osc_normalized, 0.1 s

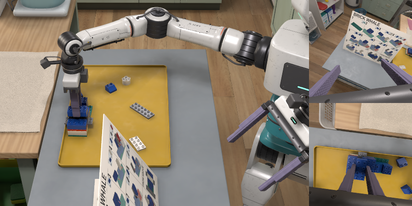R 360 -706 85, 0 0 -100, -88 -48 0, 30. L 541 -53 323, 38 -53 -76, -51 -81 30, 128. Base. Camera 1401 172 1185, -68 -38 -62, -49 87 1

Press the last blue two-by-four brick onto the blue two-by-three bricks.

[0.002, 0.001, -0.010, -0.001, -0.001, -0.007, 0.68, 0.000, 0.000, 0.000, 0.000, 0.000, 0.000, -1.00, 0.000, 0.000, 0.000]
